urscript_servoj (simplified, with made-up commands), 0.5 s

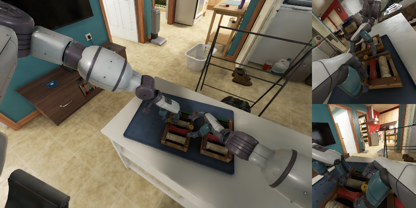R joints 63 53 -78 118 19 -29 95, 587 -14 857, -1 68 -74, 99 11 8, 82, tips 25 7 154, 33 110 155, 10 110 154. L joints 115 49 -129 114 75 -20 4, 583 111 857, 1 0 -100, -39 92 0, 13, tips 22 -43 152, 34 -75 154, 8 -76 154. Torso joints 506. Camera 170 28 1472, 61 23 -76, 36 -93 0
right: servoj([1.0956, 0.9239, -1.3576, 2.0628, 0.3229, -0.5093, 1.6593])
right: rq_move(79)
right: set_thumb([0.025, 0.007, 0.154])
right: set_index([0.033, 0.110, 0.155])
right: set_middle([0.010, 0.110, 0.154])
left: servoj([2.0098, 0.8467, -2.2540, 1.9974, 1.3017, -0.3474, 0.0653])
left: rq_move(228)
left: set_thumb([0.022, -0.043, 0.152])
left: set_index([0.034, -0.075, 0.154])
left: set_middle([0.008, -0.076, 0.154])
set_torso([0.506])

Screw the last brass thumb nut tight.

right: servoj([1.0926, 0.9223, -1.3568, 2.0597, 0.3180, -0.5110, 1.6598])
right: set_thumb([0.021, 0.007, 0.153])
right: set_index([0.033, 0.109, 0.155])
right: set_middle([0.009, 0.109, 0.154])
left: servoj([1.8462, 0.8549, -2.0010, 1.8550, 1.9427, -0.6413, -0.9440])
left: rq_move(254)
left: set_thumb([0.022, -0.063, 0.146])
left: set_index([0.032, -0.065, 0.151])
left: set_middle([0.008, -0.067, 0.150])
set_torso([0.505])
